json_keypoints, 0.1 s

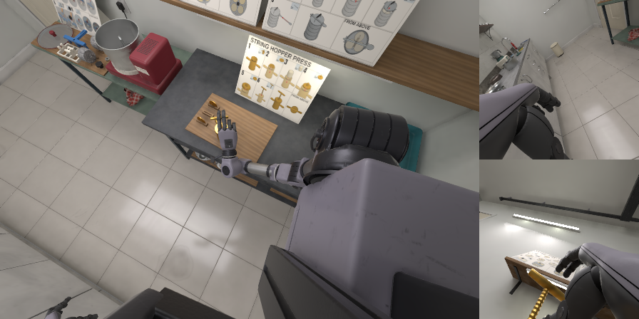R 388 -410 208, 41 -90 -12, 9 -9 99, 72, tips 15 2 124, 24 90 125, 5 90 125, -11 40 66, -27 37 59. L 592 425 151, 0 0 -100, -100 0 0, 96, tips 15 12 123, 26 -105 124, 5 -106 125, -16 -106 122, -40 -102 103. Base. Camera 178 -49 892, 11 -29 -95, -94 -34 0
{"right": {"points": [338.6, -302.0, 222.8, 384.1, -406.2, 162.6, 392.2, -414.6, 254.3], "thumb": [14.5, 2.5, 124.3], "index": [24.4, 89.8, 125.1], "middle": [5.0, 90.0, 124.9], "ring": [-11.3, 40.4, 65.9], "little": [-27.0, 37.5, 59.4]}, "left": {"points": [592.5, 424.8, 271.2, 534.5, 424.8, 151.2, 650.5, 424.8, 151.2], "thumb": [15.0, 12.0, 123.1], "index": [25.9, -105.4, 124.4], "middle": [5.0, -106.2, 125.3], "ring": [-16.1, -106.3, 121.7], "little": [-39.7, -102.0, 103.2]}, "base": [0.0, 0.0, 0.000]}

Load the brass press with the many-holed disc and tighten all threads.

{"right": {"points": [338.3, -301.1, 222.8, 383.8, -405.3, 162.7, 391.9, -413.6, 254.2], "thumb": [14.6, 2.8, 124.3], "index": [24.5, 90.5, 125.0], "middle": [5.0, 90.8, 124.9], "ring": [-11.4, 40.4, 66.1], "little": [-27.2, 37.4, 59.5]}, "base": [0.0, 0.1, 0.000]}
